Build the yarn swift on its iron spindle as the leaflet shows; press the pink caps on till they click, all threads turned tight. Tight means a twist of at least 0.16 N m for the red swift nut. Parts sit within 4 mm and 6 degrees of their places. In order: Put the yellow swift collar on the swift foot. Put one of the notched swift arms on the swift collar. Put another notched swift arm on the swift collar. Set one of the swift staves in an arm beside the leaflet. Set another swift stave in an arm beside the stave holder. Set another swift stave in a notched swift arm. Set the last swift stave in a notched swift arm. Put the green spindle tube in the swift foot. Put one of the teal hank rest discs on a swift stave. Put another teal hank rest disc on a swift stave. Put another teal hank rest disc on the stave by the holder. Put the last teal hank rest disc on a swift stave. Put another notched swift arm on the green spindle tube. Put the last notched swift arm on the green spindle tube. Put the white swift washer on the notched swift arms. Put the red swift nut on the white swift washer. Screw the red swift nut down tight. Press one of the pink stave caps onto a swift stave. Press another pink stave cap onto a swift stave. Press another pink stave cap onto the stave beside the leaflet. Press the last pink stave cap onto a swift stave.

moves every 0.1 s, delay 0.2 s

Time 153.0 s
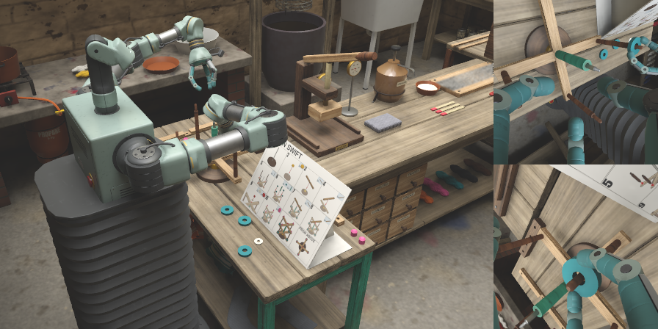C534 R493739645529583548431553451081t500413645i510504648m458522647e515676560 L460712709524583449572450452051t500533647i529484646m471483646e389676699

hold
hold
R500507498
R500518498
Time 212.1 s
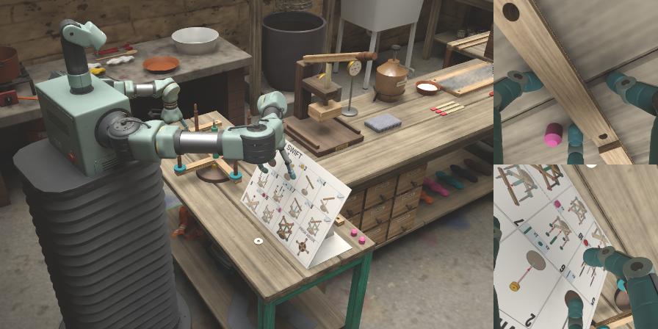C534 R519738603500600500417500556095t500413645i515509647m446531647e506672534 L416791745500600500445500584066t500535647i538478647m462478647e352719716

Rt500501500
Lt500491498
Lt500489497i500501500
Lt500486495
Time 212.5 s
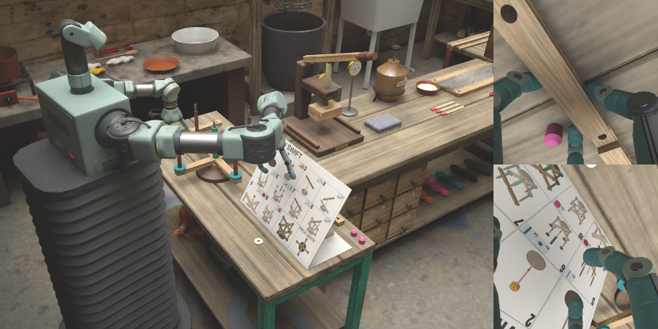C534 R519738603500600500417500556095t500413646i515509647m446531647e506672534 L416791745500600500445500584057t500520648i538476647m462477647e352719716

Rt500499500 Lt500485494
Lt500485493
Lt500487492
hold
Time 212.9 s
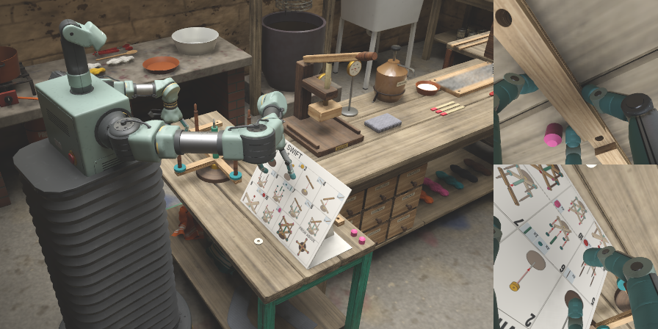C534 R519738603500600500417500555095t500413645i515509647m446531647e506672534 L416791745500600500445500584056t500514647i538473647m462473647e352719716

Rt500501500
hold
Rt500513501i523513500m506497499 L499494499
Rt500516501m509495499 L499485499
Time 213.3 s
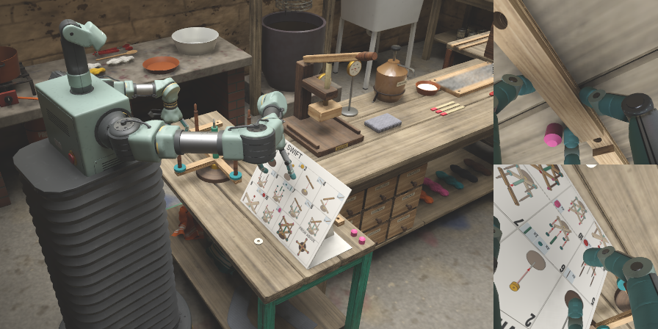C534 R519738603500600500417500555095t500413646i515509647m446531647e506672534 L416791745500600500445500584056t500513645i538471647m462472647e352719716

Rt500516501m510495500 L499474499500502500500
Rt500517499m511494500 L500465500500504500500
Rt500520500m505498501 L502454499499509500500
Rt500518500m504498500 L504443498499514500500
